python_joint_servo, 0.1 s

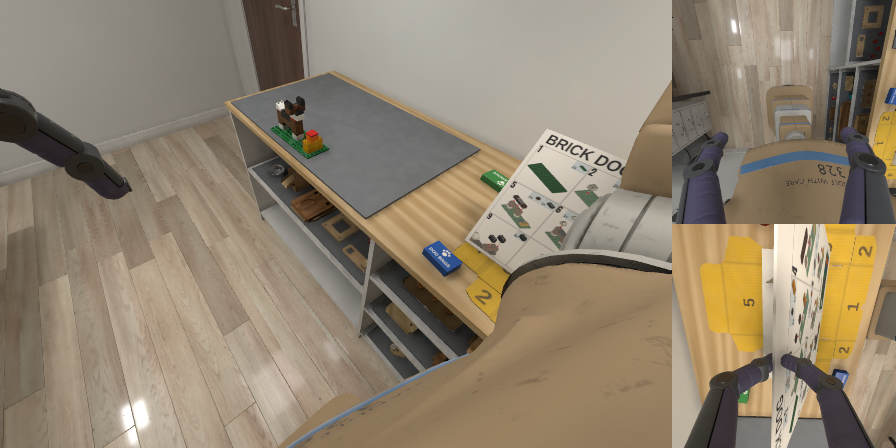R joints 162 44 68 81 57 48 30, 13 -720 269, 0 0 -100, 0 100 0, 0, tips 0 -13 145, 0 3 146. L joints 170 -6 -123 84 -51 82 -84, 277 51 466, 0 0 -100, 0 -100 0, 126, tips 0 75 146, 0 -74 147. Torso joints 508. Base. Head -38 48. Camera 80 -53 576, 53 -41 -74, -62 -79 0
right.servo_j([2.821, 0.769, 1.188, 1.405, 0.991, 0.842, 0.525])
right.gripper.move(0.000)
right.move_thumb(0.000, -0.013, 0.145)
right.move_index(0.000, 0.003, 0.146)
left.servo_j([2.965, -0.098, -2.153, 1.470, -0.890, 1.430, -1.468])
left.gripper.move(0.126)
left.move_thumb(0.000, 0.075, 0.146)
left.move_index(0.000, -0.074, 0.147)
torso.move(0.508)
base.move(0.000, 0.000, 0.000)
head.move(-0.663, 0.836)

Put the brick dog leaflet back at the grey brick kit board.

right.servo_j([2.752, 0.677, 1.155, 1.566, 1.025, 0.795, 0.470])
right.move_thumb(0.000, 0.002, 0.138)
right.move_index(0.000, -0.018, 0.133)
